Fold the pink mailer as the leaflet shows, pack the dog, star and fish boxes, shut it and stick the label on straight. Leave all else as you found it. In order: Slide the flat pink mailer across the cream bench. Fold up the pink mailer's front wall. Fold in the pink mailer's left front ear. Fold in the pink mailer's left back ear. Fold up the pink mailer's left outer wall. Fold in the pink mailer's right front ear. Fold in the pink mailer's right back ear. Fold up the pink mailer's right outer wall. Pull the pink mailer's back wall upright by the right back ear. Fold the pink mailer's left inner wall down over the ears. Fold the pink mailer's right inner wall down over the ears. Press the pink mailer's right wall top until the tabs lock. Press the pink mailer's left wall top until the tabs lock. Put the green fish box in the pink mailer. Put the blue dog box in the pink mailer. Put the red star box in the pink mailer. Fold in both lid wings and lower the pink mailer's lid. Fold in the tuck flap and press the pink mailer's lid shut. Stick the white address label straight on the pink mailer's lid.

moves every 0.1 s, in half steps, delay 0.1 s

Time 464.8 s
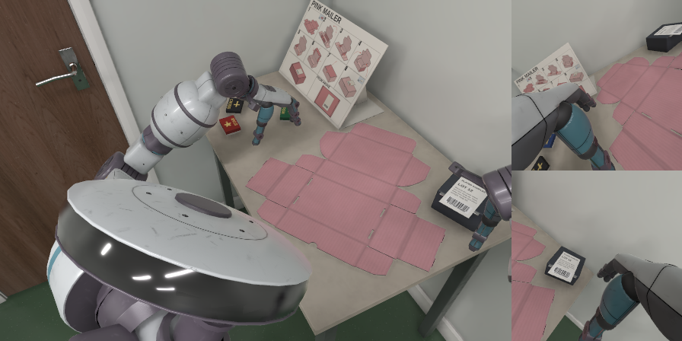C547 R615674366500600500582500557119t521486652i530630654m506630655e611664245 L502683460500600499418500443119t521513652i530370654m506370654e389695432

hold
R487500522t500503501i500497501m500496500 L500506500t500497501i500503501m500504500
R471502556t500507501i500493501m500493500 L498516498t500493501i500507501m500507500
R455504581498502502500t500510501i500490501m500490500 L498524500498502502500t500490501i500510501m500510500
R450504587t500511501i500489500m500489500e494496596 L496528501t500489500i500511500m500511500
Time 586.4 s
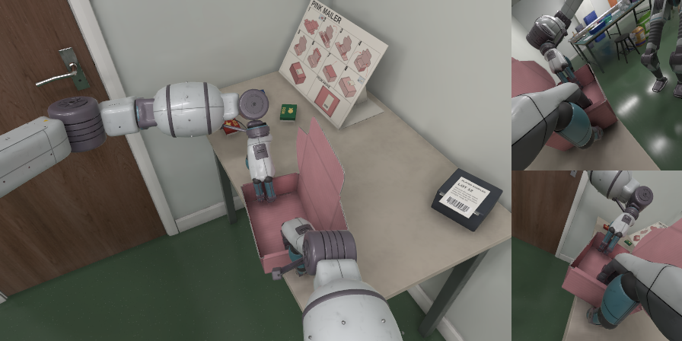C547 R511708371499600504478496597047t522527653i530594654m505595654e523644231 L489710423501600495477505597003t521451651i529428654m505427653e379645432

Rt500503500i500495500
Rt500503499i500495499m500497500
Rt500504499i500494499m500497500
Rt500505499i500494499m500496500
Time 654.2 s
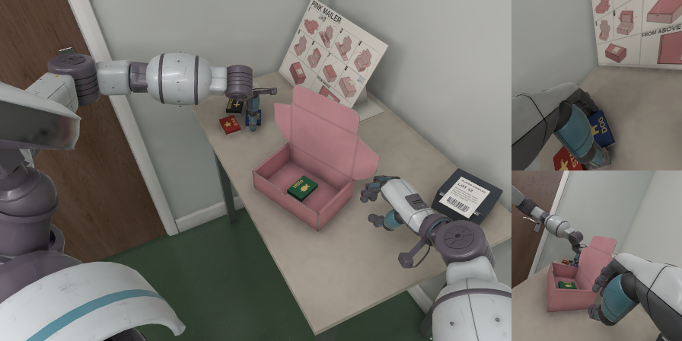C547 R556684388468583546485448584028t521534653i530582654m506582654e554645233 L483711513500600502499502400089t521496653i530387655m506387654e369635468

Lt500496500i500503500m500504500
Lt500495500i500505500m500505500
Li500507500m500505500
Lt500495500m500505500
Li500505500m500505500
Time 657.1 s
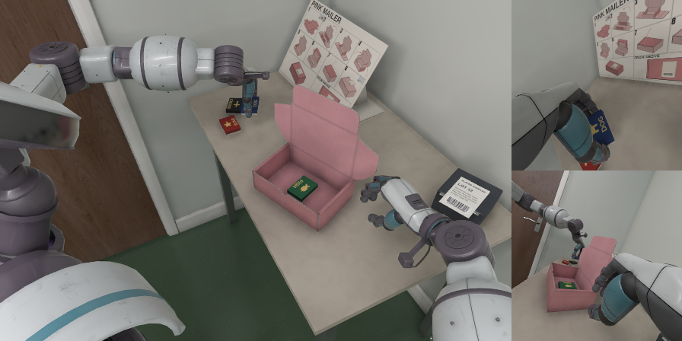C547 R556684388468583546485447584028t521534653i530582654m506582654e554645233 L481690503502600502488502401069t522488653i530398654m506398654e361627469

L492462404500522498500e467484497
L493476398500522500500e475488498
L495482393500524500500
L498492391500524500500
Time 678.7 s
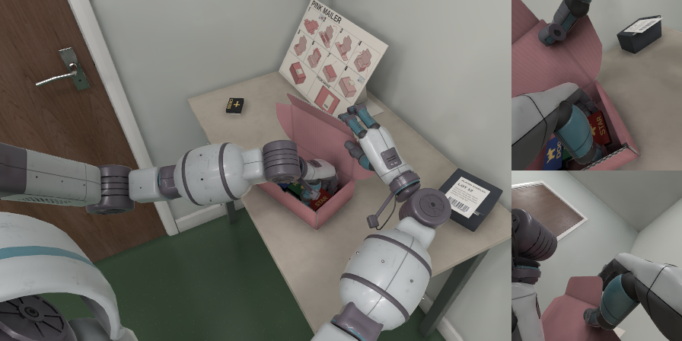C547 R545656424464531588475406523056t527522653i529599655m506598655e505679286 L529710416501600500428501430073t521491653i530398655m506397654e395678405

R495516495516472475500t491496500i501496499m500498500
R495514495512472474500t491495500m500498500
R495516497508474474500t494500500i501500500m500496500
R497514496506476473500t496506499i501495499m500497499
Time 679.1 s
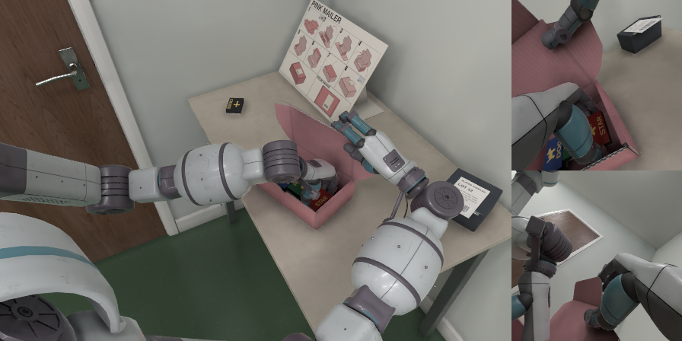C547 R543658422453528584457410506055t525522653i529598655m506596655e510674294 L529710416501600500428501430073t521491653i530398655m506396654e395678405

R500522500505482479500t498519496i500486498m500493498
R505532505502490488500t499530492i500477496m500491497
R509542507t499523494i500480497m500493498
R507542505t499510498m500494500
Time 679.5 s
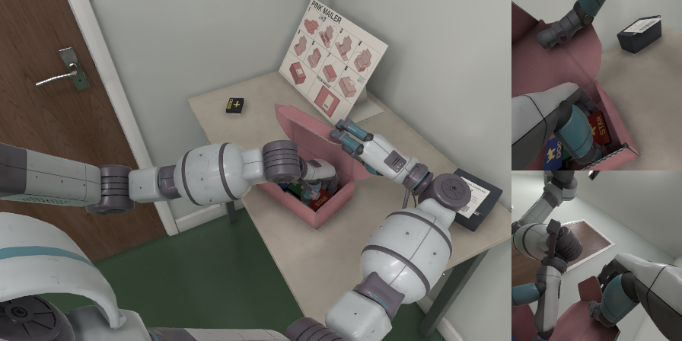C547 R542662421449530580448415499024t524545649i529591654m506588652e514670298 L529710416501600500428501430073t521491653i530398655m506396654e395678405

R505538503t498495503i501491499
R504532501t497474506i501504501m500506502
R504518501t498476505i501505502m500507502
R502502502t499478503i501508501m500510501
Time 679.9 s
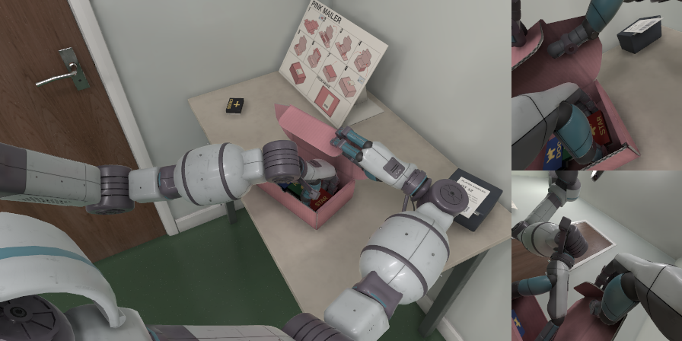C547 R543667421449530580447415498033t522537652i529591654m506590654e514669300 L529710416501600500428501430073t521491653i530398655m506396654e395678405

R503478493t499483501i501507501m500509501e509498480 L498500500
R504462473t499487500i501505500m500506500 L498466500
R516452449t498490500m500501500 L500430502
R533450430t499496500 L502404500i500501500
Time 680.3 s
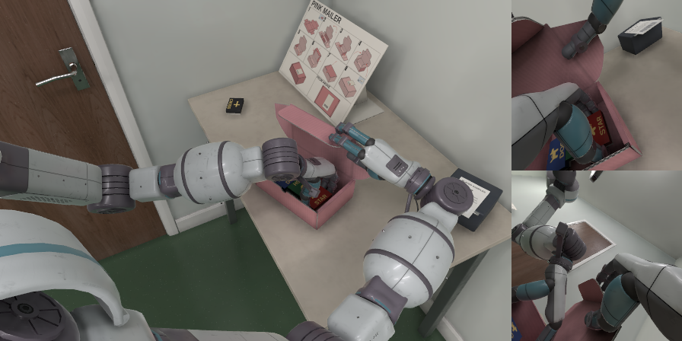C547 R543662418449531580447415499063t522516653i530600655m506599655e515670297 L529706417501600501428501430073t521491653i530397655m506397654e395678406

R548448421t500503500i500499499 L492408491t500499500e515478520
R548444423t500505500i500497500 L480420477e505484517
R537450443t500505500i499497500 L476448476
R518474473 L486476486
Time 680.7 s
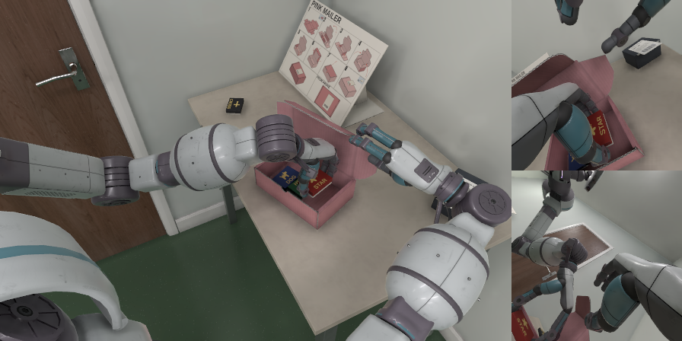C547 R552650402449532580446416500060t521517653i530598655m506597655e519668286 L526688414502600502428503431073t521491653i530398655m506396654e398674409

hold
hold
hold
hold
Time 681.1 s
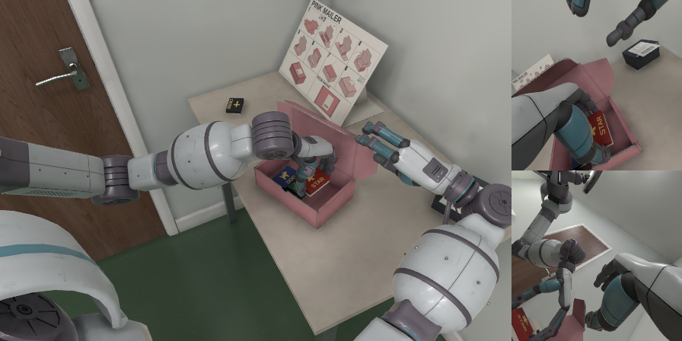C547 R553648401449532580447415500058t521519653i530597655m506597655e521667284 L525686413502600502428502430073t521491653i530398655m506396654e398674410

R498502498 L498500498
R497504496 L497502496
hold
R500504498
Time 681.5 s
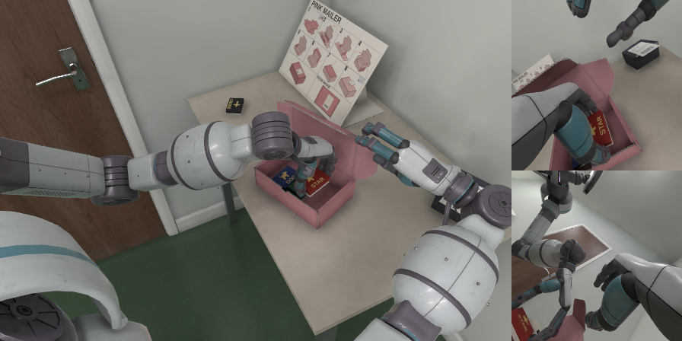C547 R553648400449532580447415499058t521519653i530597655m506597655e521667284 L525686412501600502428502430073t521491653i530398655m506396654e398674410

hold
hold
R502504502489508508500i500498500m500499500 L453492508493502493500
R505506503480516515500t500504500i500494500m500495500e494512463 L410484521488502486500t500490500i500506499m500504499
R502506502475520520500t500507500i500491500m500492500 L392480548485500482500t501477499i499515499m500508499
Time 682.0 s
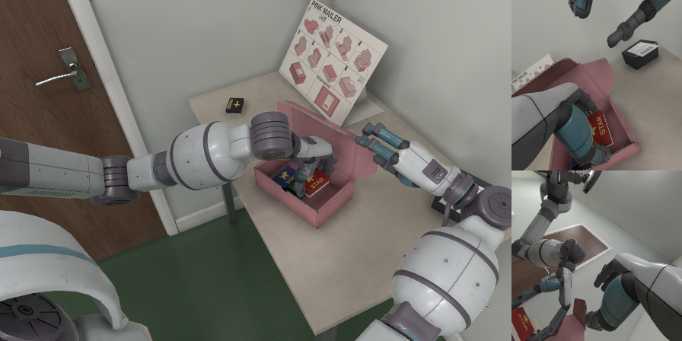C547 R554649400450533580448414503058t521519653i530597655m506597655e520668283 L523686413503600500428502431074t521491653i530398655m506396654e394675410

R501502504475522520500t500510500i500494500m500489500 L404476571483500483500t502463495i499523497m500513498
R507504503475522522500t500505500i500494500m500495500 L415478585483500485500t502460493i499525496m500514498e388488531
R511510504477522522500t500504500m500496500 L422480590483502485500t502459492i500526495m500515497
R509510505477522522500t500503500m500498500 L426476591483502485500i500526495
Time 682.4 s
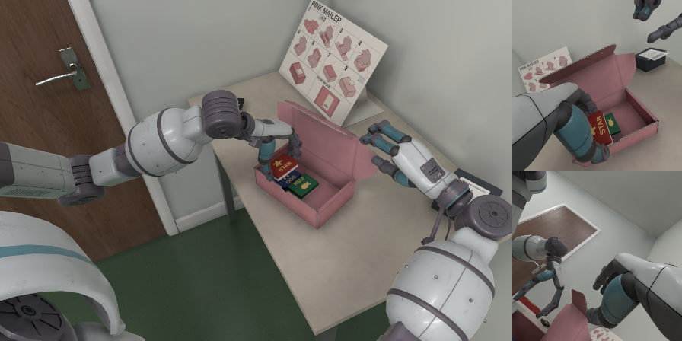C547 R555650401456541580463411525040t522527653i530588655m506587655e518670273 L503681425515598489428503431068t521487653i530400655m506398654e369676415

R507506503477522520500t500506499i500495499m500496499 L428472593483500485500m501515497
R505504503475522520500t500501500i500499500m500499500 L440458593483500483500t503460492
R507504503475522520500t500501500 L457446592485500482500
R509506503477520522500e510486452 L469436592485500484500
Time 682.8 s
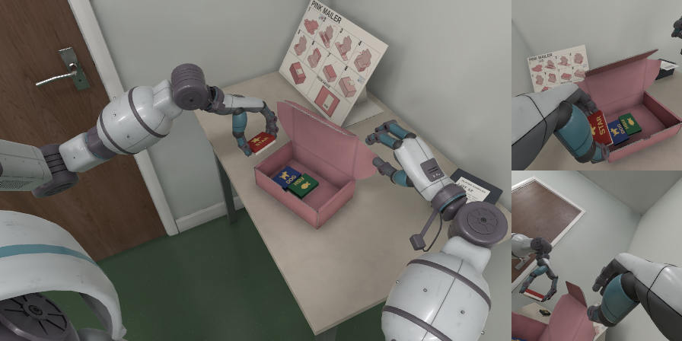C547 R557651402462549578482413545032t522531653i530583654m506584654e517671265 L489675444526594477428504431068t521487653i530400654m506398654e351671420

R509508505477520522500 L477436593483500485500
R509508505475522520500 L495440592483500483500
R507508505475522520500 L519454590485500482500
R507506505475522520500 L554478580485500484500
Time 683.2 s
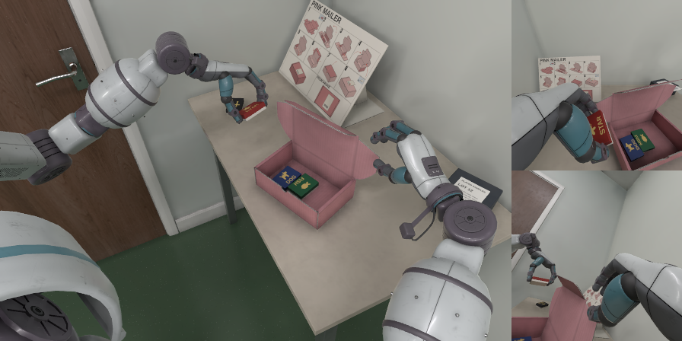C547 R559653403465557575503421561034t522531653i530585655m506585655e521667255 L485661463537587467428504431067t521487653i530400654m506398654e348665426

R507506505475520520500 L578498564485500484500
R509506505475520520500 L560508535
R511506504477522520500 L526506512
R507502505477522520500
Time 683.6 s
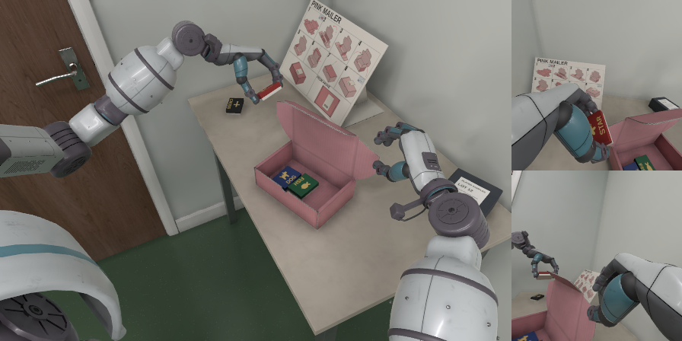C547 R561655404466565568524436573034t522531653i530585655m506585655e528658247 L498658476545579458428504431067t521487653i530400654m506398654e361663430

R503502504475520520500
R507504505475520518500
R511508506475520520500 L500502500500500498500
R511508506475522520500
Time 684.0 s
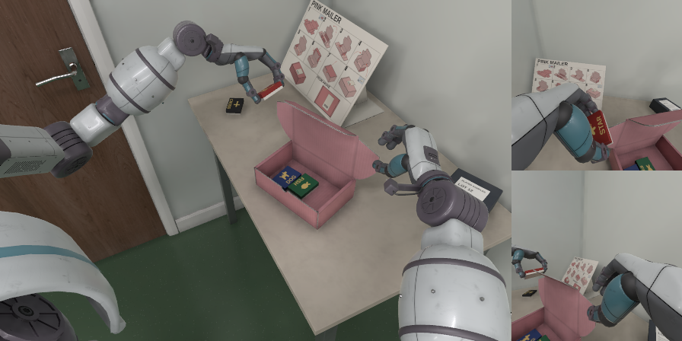C547 R562656404466571562543453577034t522531653i530585655m506585655e536645243 L497658476545579459428505431067t521487653i530400654m506398654e361663430

R509508505475522520500 L500500500500500500500
R509504505475522520500
R509506507475520520500e514486526
R509506507473520521500
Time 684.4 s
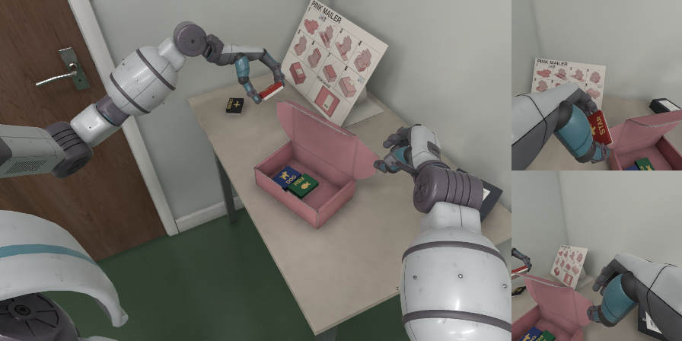C547 R564658405464576554561475575034t522531653i530585655m506585655e540641246 L498658476546579459428505431067t521487653i530400654m506398654e361663429

R511504506477520518500
R507504503484514511500
hold
hold
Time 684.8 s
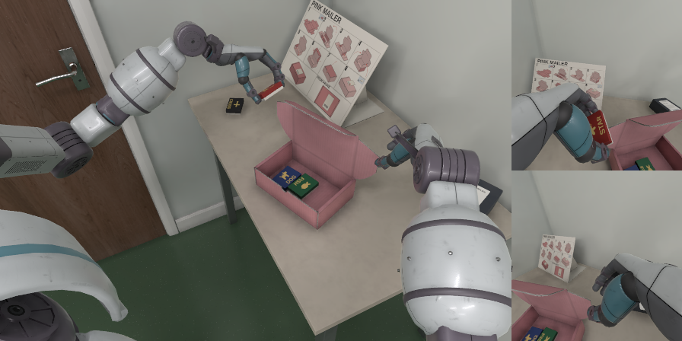C547 R566659406461579547572495569034t522531653i530585655m506585655e542639251 L498658476545579459428505431067t521487653i530400654m506398654e361663429

hold
hold
hold
R498500502 L500500502
R498498502
